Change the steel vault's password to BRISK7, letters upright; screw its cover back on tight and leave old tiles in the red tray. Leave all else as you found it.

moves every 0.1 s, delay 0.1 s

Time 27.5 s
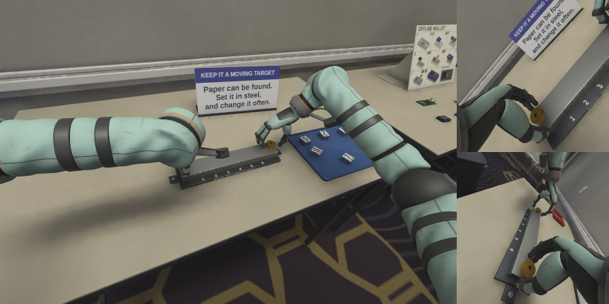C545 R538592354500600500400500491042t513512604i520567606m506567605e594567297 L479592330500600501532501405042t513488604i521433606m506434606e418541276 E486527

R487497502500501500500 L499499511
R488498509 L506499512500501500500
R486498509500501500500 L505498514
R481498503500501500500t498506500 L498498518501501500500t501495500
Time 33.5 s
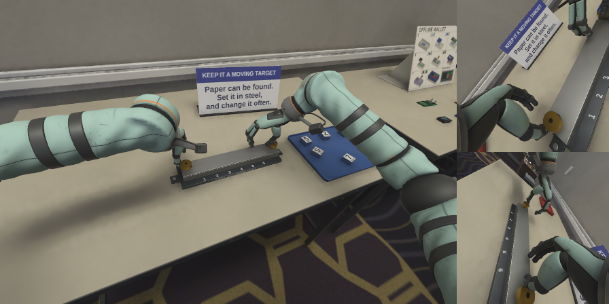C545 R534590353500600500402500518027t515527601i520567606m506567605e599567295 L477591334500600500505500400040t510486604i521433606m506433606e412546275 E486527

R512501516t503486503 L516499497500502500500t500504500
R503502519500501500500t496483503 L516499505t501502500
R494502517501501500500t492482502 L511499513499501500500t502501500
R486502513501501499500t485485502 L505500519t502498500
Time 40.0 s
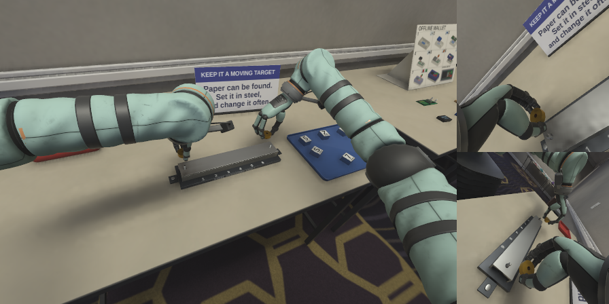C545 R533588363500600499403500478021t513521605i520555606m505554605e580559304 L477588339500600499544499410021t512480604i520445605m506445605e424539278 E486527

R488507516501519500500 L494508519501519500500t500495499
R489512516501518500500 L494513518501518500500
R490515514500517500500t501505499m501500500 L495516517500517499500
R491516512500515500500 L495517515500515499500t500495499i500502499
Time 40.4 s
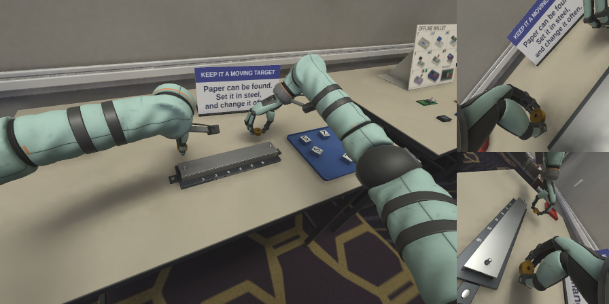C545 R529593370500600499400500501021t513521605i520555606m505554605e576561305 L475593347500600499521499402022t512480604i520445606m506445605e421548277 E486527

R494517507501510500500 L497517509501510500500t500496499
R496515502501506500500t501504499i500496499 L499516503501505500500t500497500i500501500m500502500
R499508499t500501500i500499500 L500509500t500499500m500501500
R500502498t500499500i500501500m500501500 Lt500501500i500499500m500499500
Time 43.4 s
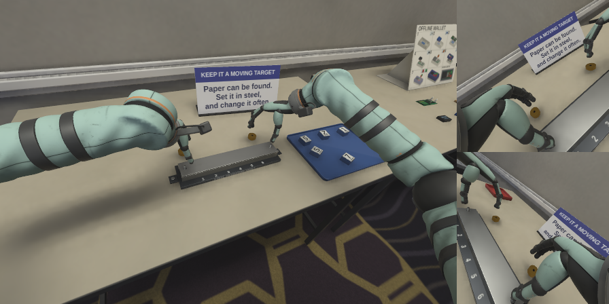C545 R532585358473595484436495577066t512500605i520579605m506579605e603563293 L482585335532594512533501406066t513500605i520421606m506421606e410548273 E486527

R504499488494516504500 L506504486502495492500
R504501488494516504500 L504510488501496494500
R504503488495516504500 L502514492501497495500
R503511490496512504500 L501515495
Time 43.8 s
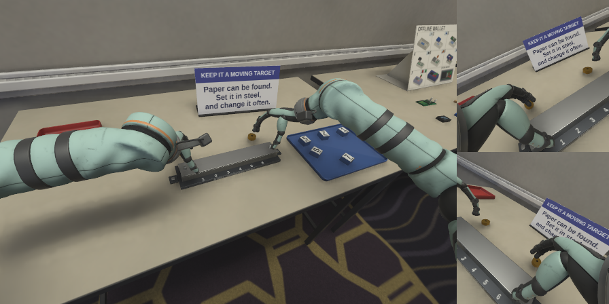C545 R533587353464592483454498589066t512500605i520579605m506579605e610562287 L484590332539591516538500408066t513500605i520421606m506421606e408553271 E486527

R501519493497508503500 L500514497
R500521496498504501500 L500512499
R500519498 L500510499
R500511499 L499505499
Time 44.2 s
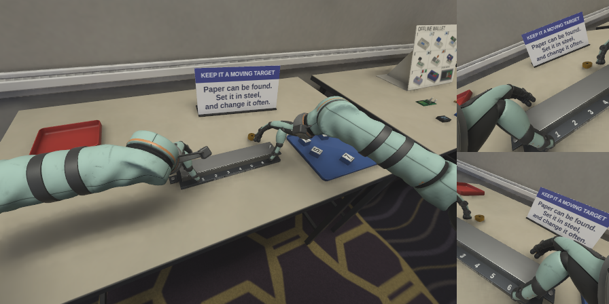C545 R534596352460590483461500592066t512500605i520579605m506579605e612565285 L484596331539591516538500408066t513500605i520421606m506421606e408557271 E486527

hold
hold
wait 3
R499498499
R499498500 L500499499
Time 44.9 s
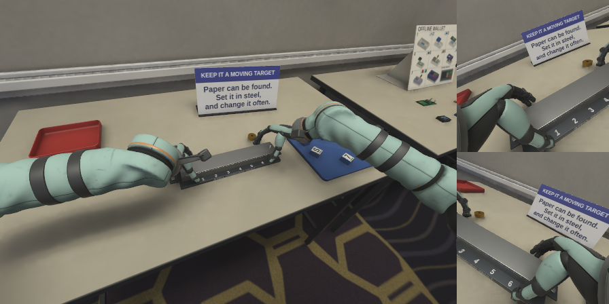C545 R534597352461590483461500592066t512500605i520579605m506579605e612566285 L484596331539591516538500408066t513500605i520421606m506421606e408557271 E486527

R499499501 L500499500
hold
hold
L499498498
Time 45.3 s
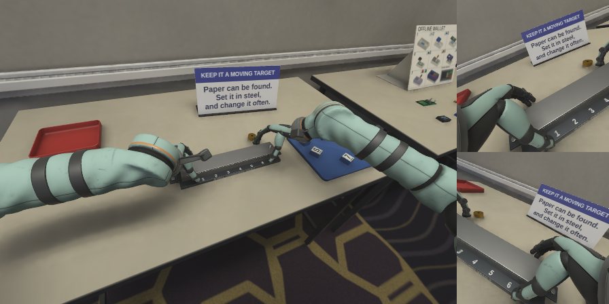C545 R534597353461590483461500592066t512500605i520579605m506579605e611566285 L484597332539591516538500408066t513500605i520421606m506421606e408558271 E486527

Rt501502500i500498500m500497500 Lt500498500i500502500m500502500
Rt501504500i500495500m500495500 Lt500495500i500504500m500504500
Li500504500
Rt500504500i500495500m500495500 Lt500495500i500504500m500504500
Rt500504500i500495500m500495500 Lt500496500i500504500m500505500
Rt500504500i500495500m500495500 Lt500496500i500504500m500505500
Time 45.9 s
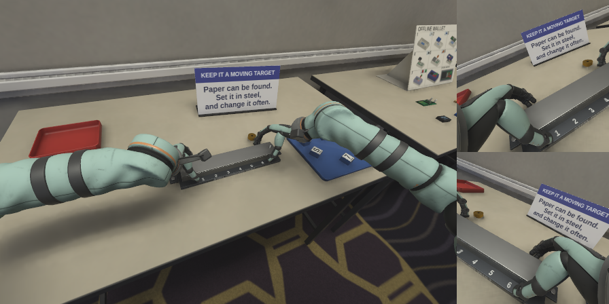C545 R534597353461590483461500592056t513504605i520573605m506573606e611566285 L484597332539591516538500408056t513495605i520426605m506426606e408558271 E486527

Rt500504500i500495500m500495500 Lt500496500i500504500m500505500
Rt500504500i500495500m500495500 Lt500496500i500504500m500506500
Rt500504500i500495500m500495500 Lt500496500i500505500m500506500
Rt500504500i500495500m500494500 Lt500496500i500505500m500506499
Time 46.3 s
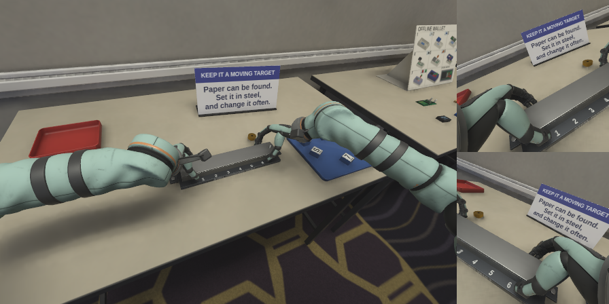C545 R534597353461590483461500592046t513509605i520567605m506567606e611566285 L484597332539591516538500408046t513491605i520431605m506432606e408558271 E486527

Rt500504500i500501500m500500499 Lt500496500i500505500m500501499
Ri500498500m500498499 Lt500501500i500501500m500501499
Rt500512498i500495499m500494498 Lt500492499i500503499m500505499
Rt501520497i499490499m499490498 Lt501484498i499507499m499509498
R500496498t501520496i499490498m499489497 L500497499t501478496i499510498m499512497
R500490498t501521496i499488498m499488497 L500491499t501480496
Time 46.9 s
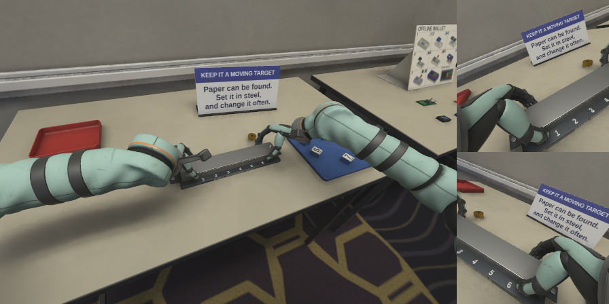C545 R534597352461590483461500592041t513511604i520565605m505565605e611566285 L484597332539591516538500408041t513488604i520434605m505435605e408557271 E486527

R500483499 L499483498t502479496i499511498m500512497
R500474498t502521496 L499474497
R501470494 L500471494
R507476482 L506477481
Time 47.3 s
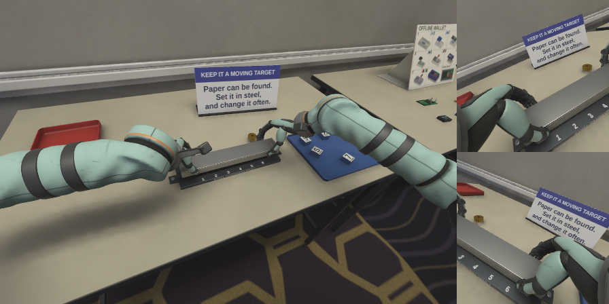C545 R534588351461590483461500592040t513511605i520564605m505564605e612561285 L485588331539591516539500408040t513488605i520435605m506435605e408552271 E486527

R513485469 L512486468
R516493461 L516493461e504491503
R516499460 L516498460e507493504
R513507466 L513507466e507500504
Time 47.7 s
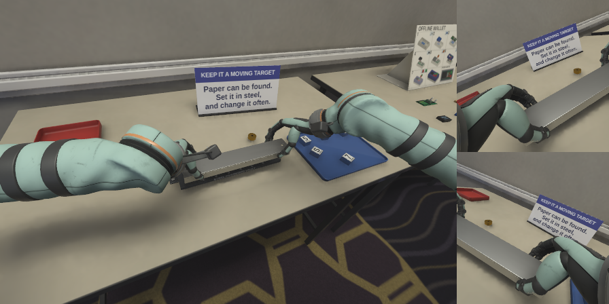C545 R539585339461591484461499592040t513511605i520564605m505564605e623553274 L490585318539591517539500408040t513488605i520435605m506435605e409548272 E486527

R510515474 L509515474
R506520484 L505520485
R503521492 L502522493
R501521496 L500522497
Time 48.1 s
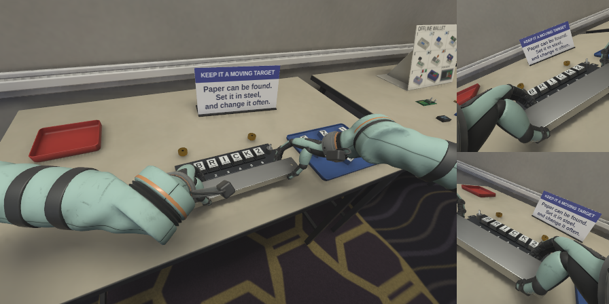C545 R543593330461590484461500592040t512511605i520564605m505564605e627551267 L494592309539591516539500408040t513488605i520435605m506435605e412553274 E486527

R499519498t501516498i499492499m500492498 L499519498t501484497i499507499m500508498
R499510498t500506500i500497500m500497500 L499510498t500494500i500502500m500503500
Rt500499500i500501500m500501500 Lt500501500i500499500m500499500
R500498498t500499500i500501500m500501500 Lt500501500i500499500m500499500
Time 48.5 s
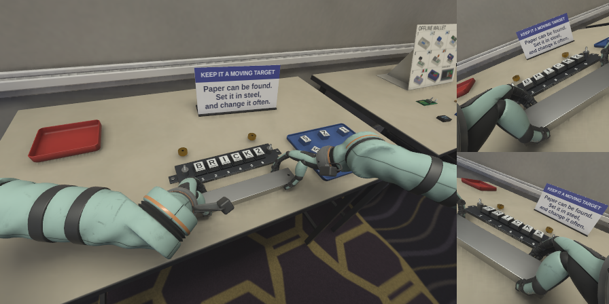C545 R543600329461590483461500592042t512510605i520565606m505565606e627555267 L494599308539591516538500408042t512489605i520435605m506435606e412557273 E486527

Rt500499500i500502500m500502500 Lt500501500i500498500m500498500
Rt500498500i500502500m500502500 Lt500502500i500498500m500498500
Rt500495500i500506500m500506500 Lt500505500i500494500m500494500
Rt500490500i500511500m500511500 Lt500510500i500489500m500489500
Rt500492500i500510500m500510500 Lt500508500
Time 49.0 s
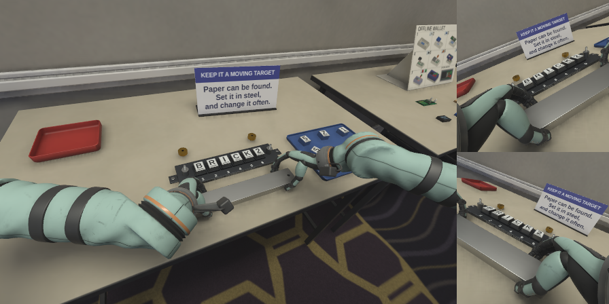C545 R543600329461590483461500592051t512506605i520570606m505570606e627555267 L494600309539591516538500408051t512493605i520430605m506430606e412557273 E486527

hold
hold
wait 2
Rt500501500
hold
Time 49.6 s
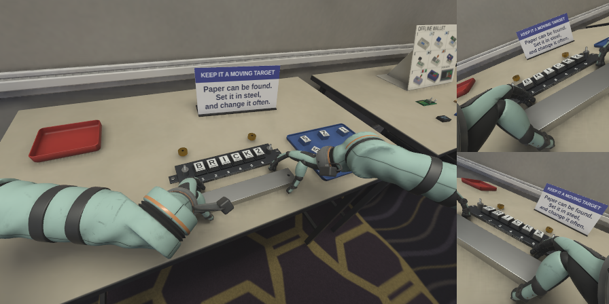C545 R543600329461590483461500592065t512500605i520578606m505578606e627555267 L494599309539591516538500408065t512500605i520422605m506422606e412557273 E486527

hold
R500488499 L500489499
R500476499501500499500t500501500i500498500m500498500 L500478500t500498500i500503500m500502500
R505469502504499497500t500507500i500493500m500495500 L504469506502499501500t500492500i500506500m500505500
R511468505508498495500t500510500i500491500 L509466514505499502500t500490500
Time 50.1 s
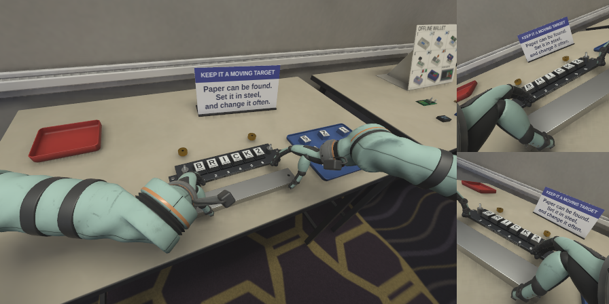C545 R544592330463592485460498592061t512502605i520576606m505576606e627549267 L495592310539591517539501408061t512498605i520425605m506424606e413552274 E486527

R515477507512496492500t500504500i500496500m500495500 L515474525508498504500t500496500i500506500m500505500
R517487509514495491500t500503500i500496500m500495500 L520485535510497505500t500497500i500505500m500505500
R519492510514495491500t500499500i501500500m500499500 L522494540t500499500i500501500m500501500
R521494511514495490500t500504500i500498500m500499500 L522499541501500500500t500494499i500502500m500502499
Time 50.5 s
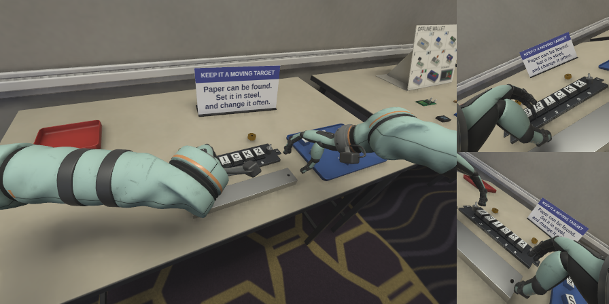C545 R552585335475597502453486587050t512508605i520570606m505571606e628541263 L503585325532590528541513410049t513492605i520431605m506429606e424548279 E486527

R524495512514495490500t500500499m500498500 L521503541496501497500t500501500i500501500m500501500e526505506
R528496514513493490500i500499500m500498500 L519507539493502495500t500497500i500503500m500504500
R533498518510491490500t500505499i500496499m500495499 L514514529493503495500t500501500i500501500m500502500
R538501522507489491500t500501501i500499500m500499500e503517501 L508520518495502496500m500501500
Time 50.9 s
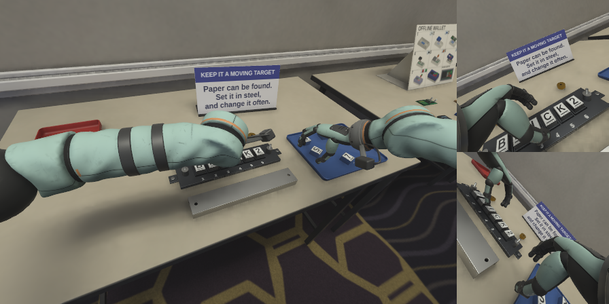C545 R567584345490598519440479577044t513510604i520567605m505568605e628534260 L512590342538591517539501408045t513490604i520432605m506432605e435551281 E486527

R541504524503488492500t500501501e504536506 L503521508i500499500
R540505522500489493500t500499500i500502500 L501518501t500497500i500503500m500503500
R531505517499491495500 L499510499t500495500i500505500m500505500
R521504512498493497500 Lt500495500m500505500
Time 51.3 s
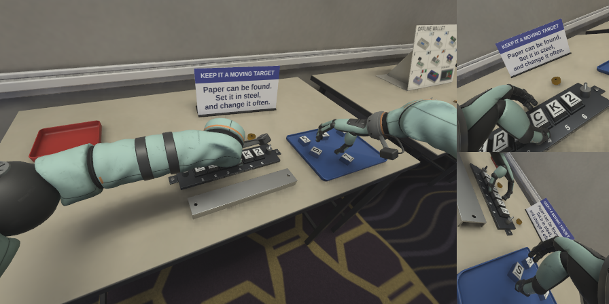C545 R582587353494598518428483567045t512510604i520568605m505568606e628548263 L512597344539591516539500408041t513488604i520434605m506434605e437556281 E486527

R510501506499496498500 Lt500495500i500505500m500505500
Lt500496500i500505500m500505500
R500498498 L500498498t500496500i500505500m500505500
Lt500496500i500505500m500505500
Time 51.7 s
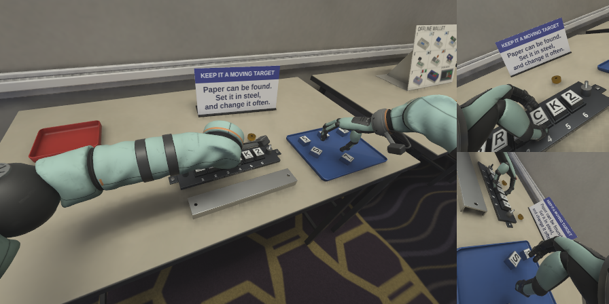C545 R585588355495598517425485565046t513510604i520569605m505568606e628551265 L512597344539590516539500408030t513483604i520440605m506440605e437556281 E486527

Lt500496500i500505500m500505500
Lt500501500i500501500m500501500
Lt500496499i500501499m500502499
Lt501491498i500503499m500504498
Lt501488498i499505499m500505498
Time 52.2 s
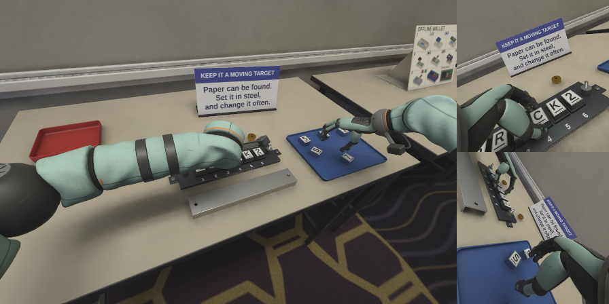C545 R585588355495598517425485565046t513510604i520569605m505568606e628551265 L512597344539591516539500408027t513481604i520442605m506441605e437556281 E486527

Lt501490498m499506498
Lt501490498i499506499m499507498
L499497498
L499489498
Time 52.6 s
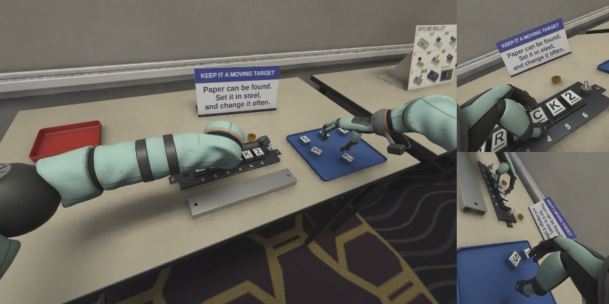C545 R585588355495598517425485565046t513510604i520569605m505568606e628551265 L512597344539591516539500408026t513480604i520442605m505441605e437556281 E486527

L499481498
L499478499
L499480499
L499486499
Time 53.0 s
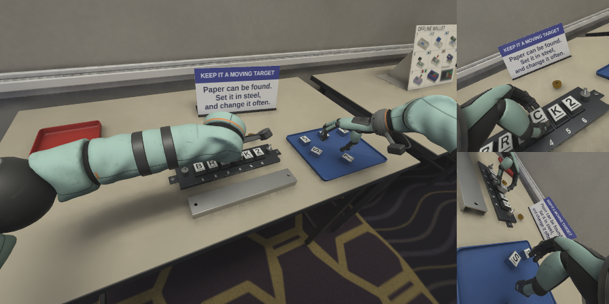C545 R585588355495598517425485565046t513510604i520569605m505568606e628551265 L512590344539590516539500408025t513481604i520442605m505442605e437552281 E486527

hold
L499497499
hold
hold
hold
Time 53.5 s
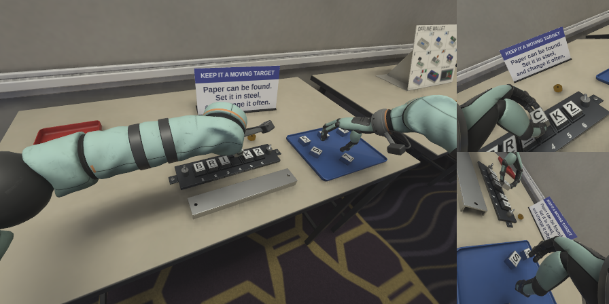C545 R585588355495598517425485565046t513510604i520569605m505568606e628551265 L512588344539591516539500408025t513481604i520442605m505442605e437551281 E486527

hold
hold
R500498497
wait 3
R497498500497500501500 L494490499501500501500
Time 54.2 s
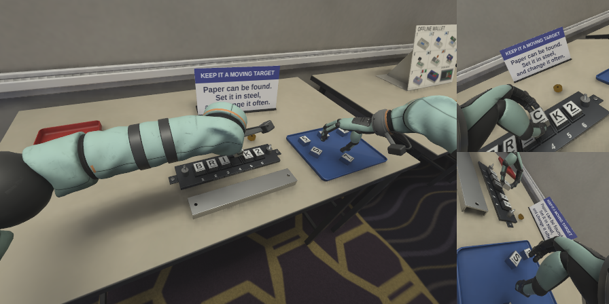C545 R585588355495599516425485565046t513510604i520569605m505568606e628550264 L512587344539591516539500408025t513481604i520442605m505442605e437551281 E486527

R494499501493500502500 L487482500502499502500
R490501502489499503500 L471484502505498505500
R489502503487499504500 L456488503508498508500
R487502503486500504500 L449490504509497509500e467494493
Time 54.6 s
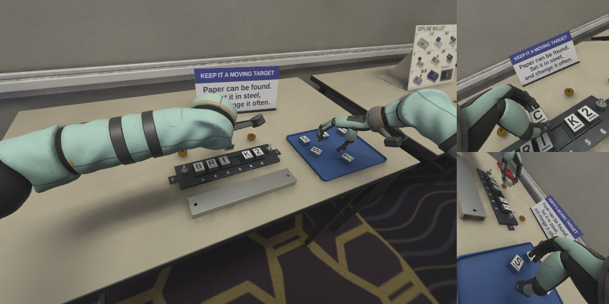C545 R580590356490599499425493566046t513510604i520569605m505568606e624554272 L497582345530592526541512409025t513481604i520442605m505442605e428548280 E486527

R488503503486500504500 L448491504510497509500e467493491
R491507502489499503500 L448491504509497509500t500490498m500505498
R493512500492499502500 L449491504508497508500
R496515499 L448493504507498507500
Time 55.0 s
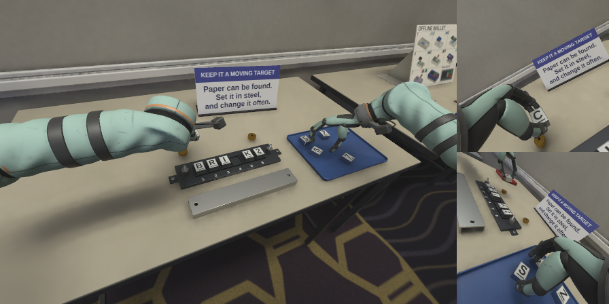C545 R577593357486598484425500566046t513510604i520569605m505568606e618557279 L477579348519591538542527413025t513481604i520443605m505442605e413546274 E486527

R499514499t500503500i500497500m500497499 L447494505506498506500
R500507499t500506500i500495500m500495499 L447496505504498504500e470498481
R500501498i500495500m500495500 L447497506502499502500e472496480
Rt500505500i500495500m500496500 L447499506500500500500e472498478
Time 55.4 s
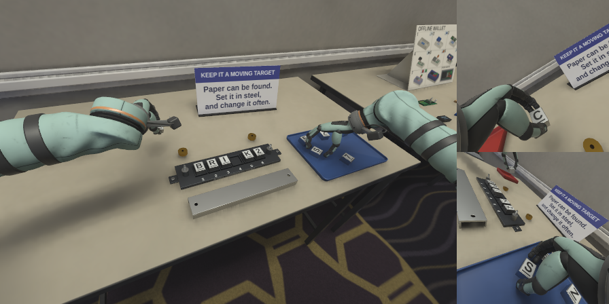C545 R577598357485597483425500566037t513514604i520565605m505564605e618560279 L453578351512589544542535416025t512481604i520443605m505442605e398545265 E486527

Rt500504500i500495500m500496500 L447500506499500498500e475499478
Ri500495500m500495500 L446502506497501496500e478499479
Rt500503500i500495500 L445503506495501495500e481498480
Rt500504500i500495500m500496500 L446506506493502493500e486498484
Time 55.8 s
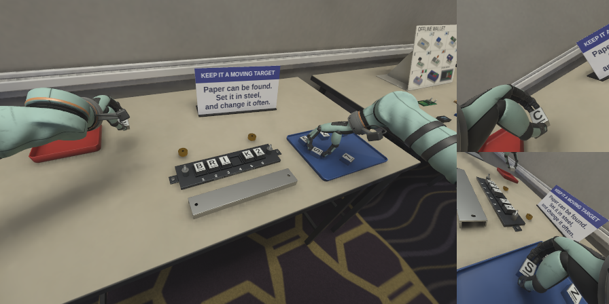C545 R577598357485598483425500566028t513518604i520559605m505559605e618560279 L427580354519591538542527413025t512481604i520443605m505442605e388544255 E486527

Rt500501500i500495500m500495500 L446506507492502491500
Ri500499500m501500500 L446506507492502491500
Rt500505499i500498499m500499499 L447507506492502491500
Rt501511498i499497499m500498499 L449509506493502492500
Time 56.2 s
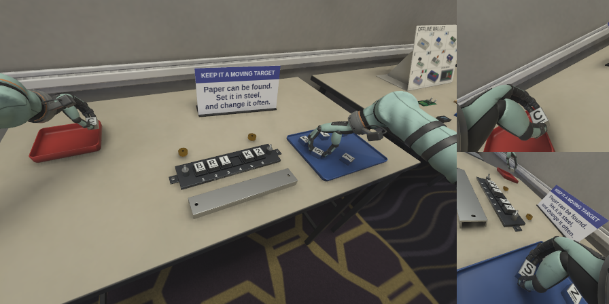C545 R577598357486598483425500566028t512517604i520557605m506558605e618560279 L407583357532591526542511410025t512481604i520443605m505442605e385544251 E486527

Rt501512498i499496499m500496499 L455513506494502493500
L471520503495502495500
R500497499t501511498i500494499m500494498 L486524500
R500489499 L496523499
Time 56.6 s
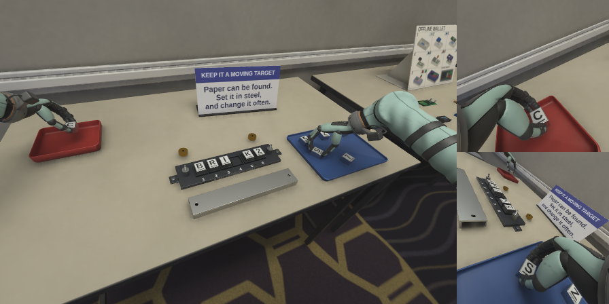C545 R577598357486598483425500566026t513520604i520558605m506558605e618560279 L393592359540590519540502408025t512481604i520443605m505442605e387550254 E486527

R500481499t501510498 L500519498500500500500t500492499i500504499m500504499
R500478498 L500510498t500497500i500501500m500501500
R500479498 Lt500501500i500499500m500499500
R500486498 L501499498i500498500m500499500
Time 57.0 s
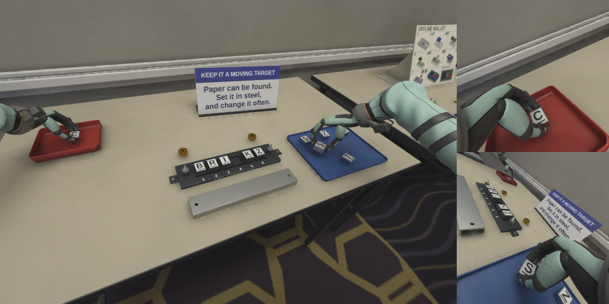C545 R577590357486598483425500566026t513519604i521557605m506558605e618556280 L393598359540590519540501408027t512482605i520442606m505442605e388553255 E486527

R500494499 Lt500502500i500498500m500498500
Lt500502500i500497500m500497500
Lt500505500i500494500m500494500
Lt501504500i500494500m500494500
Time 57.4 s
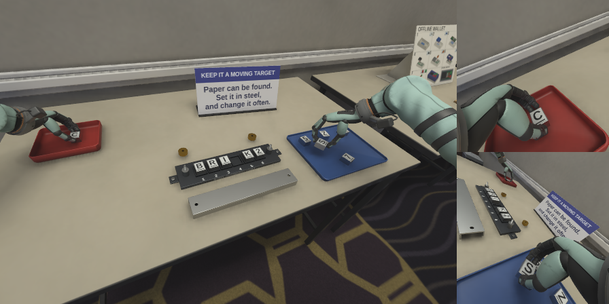C545 R577589357486598483425500566026t513519604i521557605m506558605e618556280 L393598359540590519540501408033t512484605i520438606m505438605e388554255 E486527

hold
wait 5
L501498498
hold
hold
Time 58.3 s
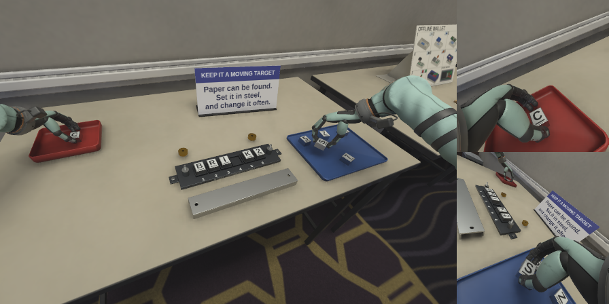C545 R577589357486598483425500566026t513519604i521557605m506558605e618556280 L393598359540590519540501408040t513487605i520434605m505434605e388553255 E486527

Rt502511498 L500498498
hold
R499496498
R497488497501501500500
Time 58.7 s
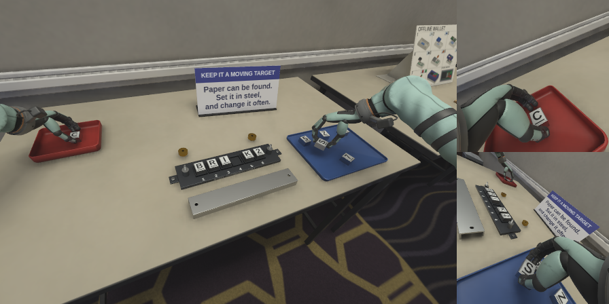C545 R577588357485598483425500566026t513519605i521557606m506558605e618555280 L393598359540590519540501408040t513487605i520434605m505434605e388553255 E486527

R491480496502502500500
R476480493505506500500
R460484489509509500500
R452487487511511500500
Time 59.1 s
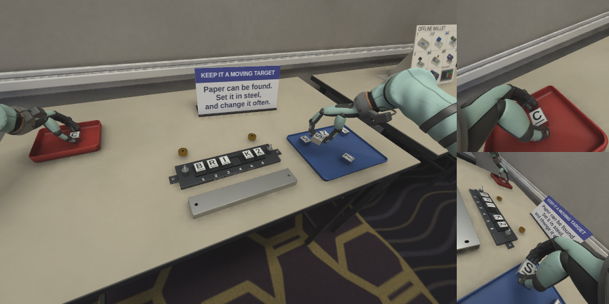C545 R564581354485599495432494573026t513519605i521557606m506558605e621552277 L393598359540590519540501408040t513487605i520434605m505434605e388553255 E486527

R450489487510511501500
R449492487507511501500
R449495488503511502500
R449498489499510503500
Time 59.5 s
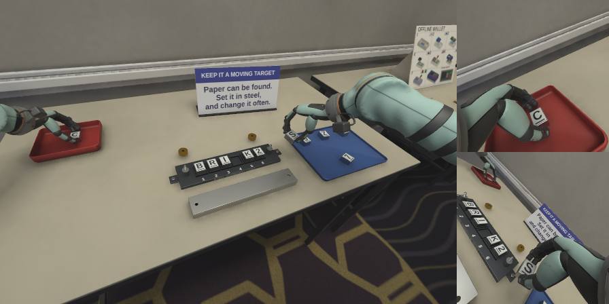C545 R545579350484599505444487582026t514519605i521557606m506558605e619550280 L393598359540590519540501408040t513487605i520434605m505434605e388554255 E486527

R449501489496510503500
R450504489493510503500
R452508489491510504500
R458512491491508504500
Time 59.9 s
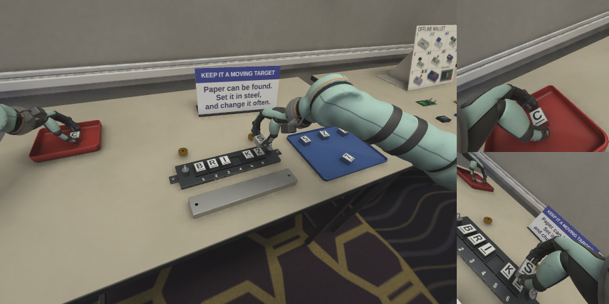C545 R520582345480598497459495591026t514519605i521557606m506558605e607555291 L393598359540590519540501408040t513487605i520434605m505434605e388553255 E486527

R467515493493506503500
R482518495496504502500
R495518497
R501510498
